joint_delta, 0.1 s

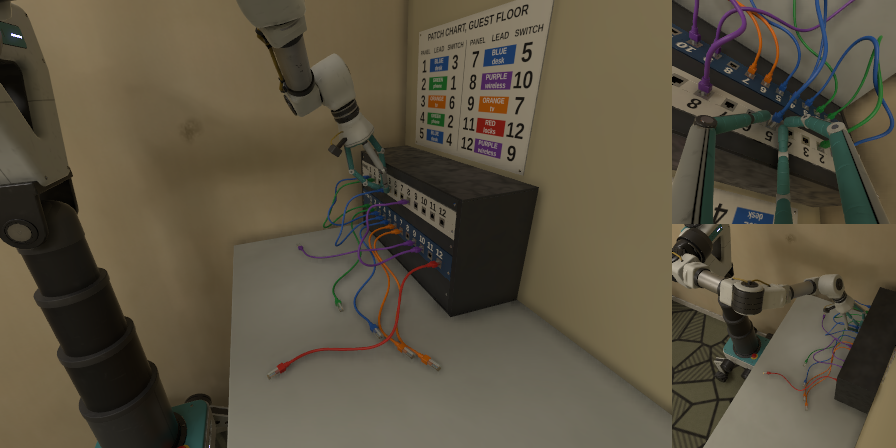R joints 101 13 -124 92 70 -47 -1, 709 59 1016, 44 14 -89, -7 99 11, 15, tips 0 -29 198, 6 3 200, -6 2 200. Torso joints 481. Base. Camera 395 -685 1262, 22 89 -40, 96 -27 -6

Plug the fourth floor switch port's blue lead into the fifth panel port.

R506493496504510488482485t500502501i497498499m504499499 B500500500
